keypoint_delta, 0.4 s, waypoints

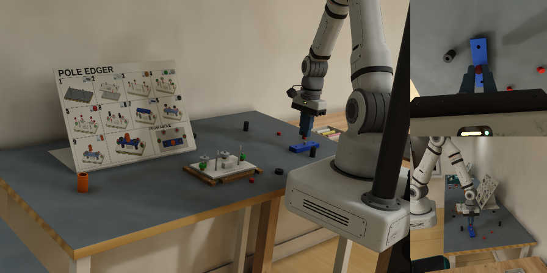R 383 550 1722, 1 100 0, -63 0 78, 13. Base. Camera 614, 3 33 95, 100 -8 0

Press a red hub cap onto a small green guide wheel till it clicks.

R386481401490500510506500490 B500500500
